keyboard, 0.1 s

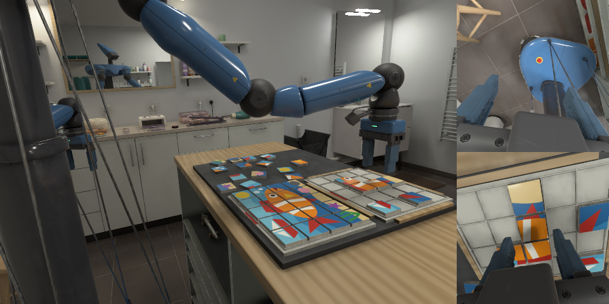R 392 228 661, 0 100 0, 37 0 -93, 56. L -572 267 931, 0 100 0, 97 0 -25, 94. Base. Camera 1172, -1 25 97, 100 6 0

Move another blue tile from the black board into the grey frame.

R> r1 L> r1
